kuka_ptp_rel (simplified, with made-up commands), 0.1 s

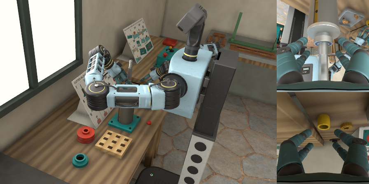R joints 100 116 -141 129 14 -32 -26, 374 -431 73, 67 -10 -73, 15 99 0, 50, tips 19 -33 131, 19 33 131, -19 33 131, -19 -33 131. L joints 82 30 -78 97 -54 88 14, 351 -4 282, -55 -40 -73, 59 -81 0, 67, tips 18 41 131, 19 -42 131, -19 -41 131, -19 41 131. Torso joints 660. Base. Camera -80 1073 954, 26 -80 -53, -92 -37 11

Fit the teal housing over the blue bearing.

R: GRIP(49.9)
L: PTP_REL {A1 -1.09, A2 2.72, A3 0.06, A4 -0.40, A5 -0.32, A6 1.12, A7 -2.92}
L: GRIP(66.5)
